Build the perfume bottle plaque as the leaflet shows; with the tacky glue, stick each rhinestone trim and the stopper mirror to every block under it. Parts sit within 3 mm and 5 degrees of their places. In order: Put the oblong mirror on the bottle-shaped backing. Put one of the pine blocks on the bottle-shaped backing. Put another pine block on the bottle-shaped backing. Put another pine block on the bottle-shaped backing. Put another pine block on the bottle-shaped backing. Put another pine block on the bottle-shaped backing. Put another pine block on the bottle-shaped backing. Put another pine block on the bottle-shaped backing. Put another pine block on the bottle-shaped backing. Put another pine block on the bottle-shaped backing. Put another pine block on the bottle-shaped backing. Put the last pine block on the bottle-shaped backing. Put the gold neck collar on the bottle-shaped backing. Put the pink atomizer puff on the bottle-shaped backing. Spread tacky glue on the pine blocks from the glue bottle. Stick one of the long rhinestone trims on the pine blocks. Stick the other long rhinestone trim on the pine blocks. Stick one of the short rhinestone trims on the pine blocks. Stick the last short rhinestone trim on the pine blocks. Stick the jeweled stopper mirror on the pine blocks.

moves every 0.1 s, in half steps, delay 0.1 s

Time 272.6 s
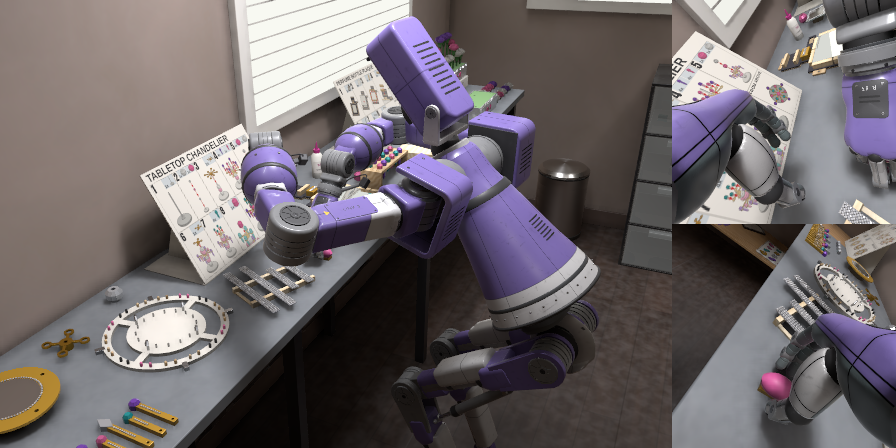C526 R490698616501600500448500414038t515521624i524574625m507573625r490540566e542643698 L461665613500600500517500401053t514488625i523419626m507419625r490460566e480635519

Re501500502
hold
Rt500502500i500497500m500498500
Rt500504500i500495500m500495500
hold
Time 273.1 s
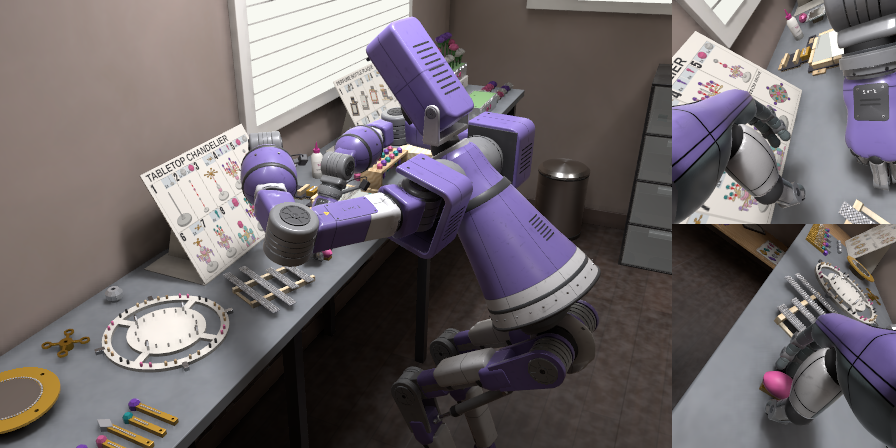C526 R490698616500600500448500414035t515522624i524572625m507572625r490540566e542643698 L461665613500600500517500401053t514488625i523419626m507419625r490460566e480635519

Rt500504500i500495500m500495500
Ri500495500m500495500
Rt500503500i500495500m500495500
Rt500503500i500495500m500495500
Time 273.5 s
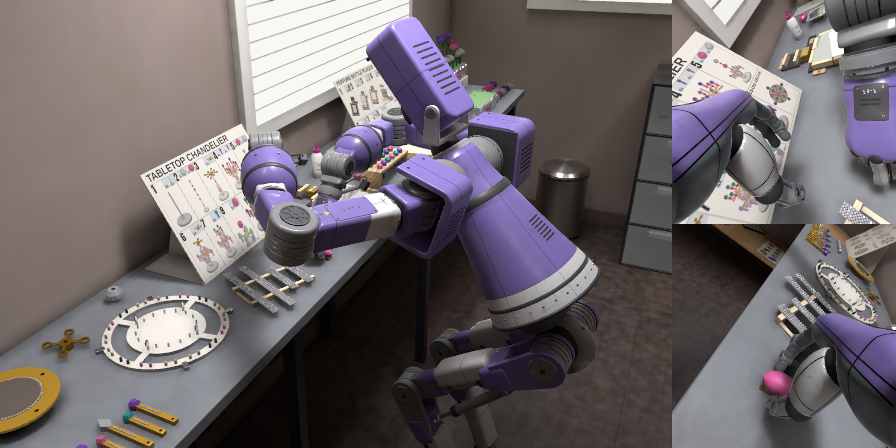C526 R490698616500600500448500414025t515526624i524566625m507565625r490540566e542643698 L461665613500600500517500401053t514488625i523419626m507419625r490460566e480635519

Rt499499500i500495500m500495500
Rt500502500i500499500m500499500
Rt500507499i500498499m500498499r500500498
Rt501511498r500500497
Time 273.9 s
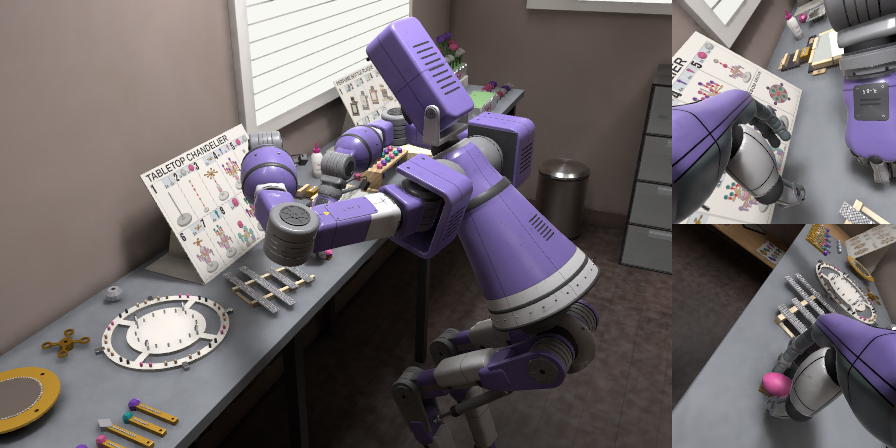C526 R490698616500600500448500414023t515525624i524563626m507563626r490540566e542643698 L461665613500600500517500401053t514488625i523419626m507419625r490460566e480635519

Ri499497499m499497498
Rt501509498i499495499m499495498r500500497
Rr500500497
hold
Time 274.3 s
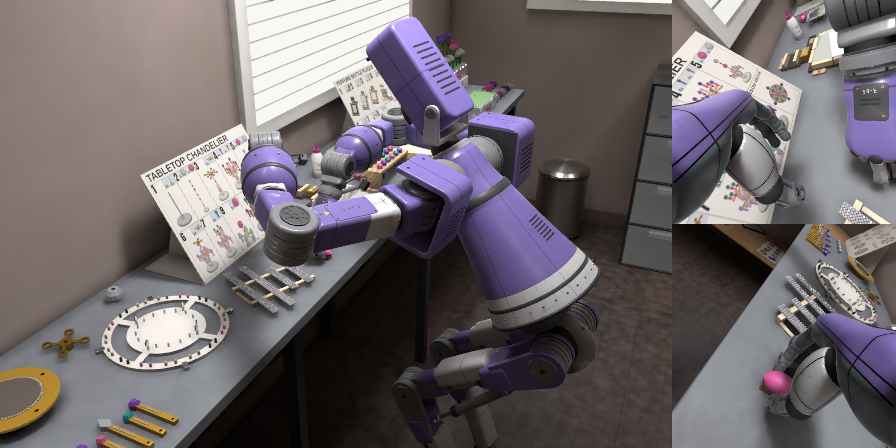C526 R490698616500600500448500414021t515527624i524563626m506563625r490540562e542643698 L461665613500600500517500401053t514488625i523419626m507419625r490460566e480635519

R500498500r500500497
R500490500
R501478502t500509498r500501497
R500460510500506503500
